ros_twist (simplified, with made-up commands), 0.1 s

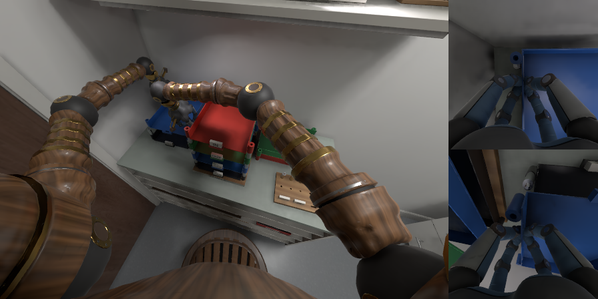R 741 262 142, 33 -23 -92, 77 62 12, 1, tips 0 -10 177, 10 3 176, 0 10 178, -10 -2 177. L 954 466 140, 36 -4 -93, 51 -83 23, 1, tips 0 10 176, 10 -1 177, 1 -10 178, -10 1 177. Base. Head 5 54. Camera 114 11 766, 58 5 -81, 9 -100 0

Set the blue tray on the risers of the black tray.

right_twist: {linear: {x: -0.041, y: 0.025, z: -0.005}, angular: {x: 0.00, y: 0.00, z: 0.00}}
right_gripper: {position: 0.000}
right_thumb: {thumb_x: 0.000, thumb_y: 0.000, thumb_z: 0.000}
right_index: {index_x: 0.000, index_y: 0.000, index_z: 0.000}
right_middle: {middle_x: 0.000, middle_y: 0.000, middle_z: 0.000}
right_ring: {ring_x: 0.000, ring_y: 0.001, ring_z: 0.010}
left_twist: {linear: {x: -0.029, y: 0.034, z: -0.007}, angular: {x: 0.00, y: 0.00, z: 0.00}}
left_gripper: {position: 0.000}
left_thumb: {thumb_x: 0.000, thumb_y: 0.000, thumb_z: 0.000}
left_index: {index_x: 0.000, index_y: 0.000, index_z: 0.000}
left_middle: {middle_x: 0.000, middle_y: 0.000, middle_z: 0.000}
left_ring: {ring_x: 0.000, ring_y: 0.000, ring_z: 0.000}
cmd_vel: {linear: {x: 0.000, y: 0.000}, angular: {z: 0.00}}
head: {pan: 0.00, tilt: 0.00}
